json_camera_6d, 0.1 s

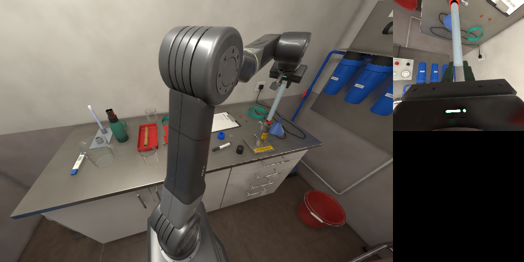R 393 -210 587, 47 18 87, -76 -42 50, 22. Base. Camera 610, 0 -77 -64
{"arm": {"position": [0.393, -0.210, 0.587], "rotation": [-0.448, 0.892, 0.059, -0.762, -0.415, 0.497], "gripper": 0.022}, "base": [0.000, 0.000, 0.000]}

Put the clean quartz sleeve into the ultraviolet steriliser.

{"arm": {"position": [0.393, -0.207, 0.591], "rotation": [-0.443, 0.894, 0.060, -0.762, -0.411, 0.501], "gripper": 0.018}, "base": [0.000, 0.000, 0.000]}
